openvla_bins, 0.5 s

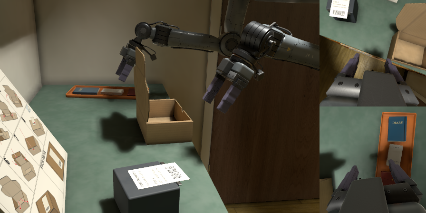R -165 -132 1372, -47 86 18, -24 -32 92, 91. L 154 -11 894, -52 85 11, -32 -31 90, 77. Base. Camera 1242, 2 -94 -33

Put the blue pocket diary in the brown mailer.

46 121 170 128 155 132 248 128 128 128 128 128 128 208 128 128 128
